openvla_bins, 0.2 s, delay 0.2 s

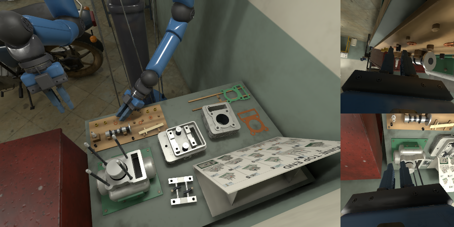R -323 -23 535, 22 80 56, 85 -44 29, 17. L -231 14 808, -63 75 20, 64 64 -42, 20. Base. Camera 714, 1 -54 -84

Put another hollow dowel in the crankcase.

128 128 128 128 128 128 46 128 126 125 128 128 128 0 128 128 128
